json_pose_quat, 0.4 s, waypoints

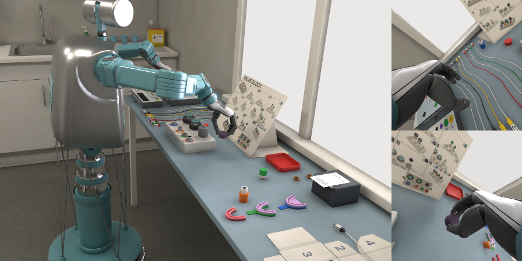R 489 -341 136, 1 0 -100, 88 -47 0, 26, tips 15 26 124, 26 65 125, 8 68 125. L 450 309 166, 0 0 -100, -100 0 0, 54, tips 15 -12 124, 24 -81 125, 6 -81 125. Base. Camera -183 -1688 716, 35 86 -36, 93 -37 3
{"right": {"position": [0.489, -0.341, 0.136], "rotation": [0.001, 0.858, 0.514, 0.003], "gripper": 0.026, "thumb": [0.015, 0.026, 0.124], "index": [0.026, 0.065, 0.125], "middle": [0.008, 0.068, 0.125]}, "left": {"position": [0.450, 0.309, 0.166], "rotation": [0.000, 0.707, -0.707, 0.000], "gripper": 0.054, "thumb": [0.015, -0.012, 0.124], "index": [0.024, -0.081, 0.125], "middle": [0.006, -0.081, 0.125]}, "base": [0.000, 0.000, 0.000]}

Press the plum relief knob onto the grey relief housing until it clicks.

{"right": {"position": [0.480, -0.218, 0.149], "rotation": [-0.001, 0.857, 0.515, 0.002], "gripper": 0.011, "thumb": [0.020, 0.065, 0.105], "index": [0.021, 0.045, 0.117], "middle": [0.006, 0.046, 0.115]}, "left": {"position": [0.451, 0.310, 0.165]}}
